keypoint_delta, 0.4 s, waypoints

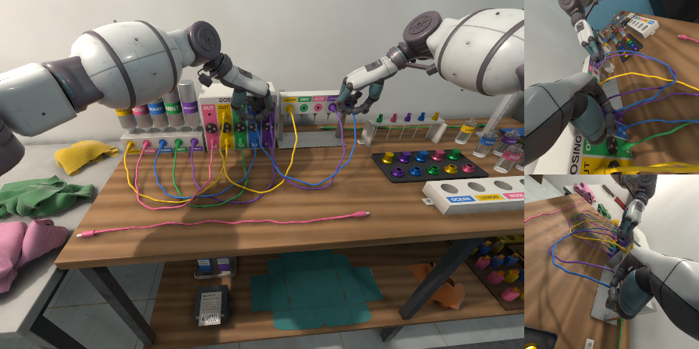R 274 310 702, -8 98 17, -100 -9 3, 0, tips 25 49 134, 28 68 135, 9 54 88. L -23 320 676, 4 98 19, -97 9 -22, 0, tips 25 -48 134, 27 -68 135, 8 -54 89. Base. Head -5 38. Camera 1248, 0 62 79, 100 0 0

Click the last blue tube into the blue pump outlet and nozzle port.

R497500506504500501504500500t501507496i501495497m500500499 L500500507498500500498500499t501495498i500504498m500500500 B500500500 E500500
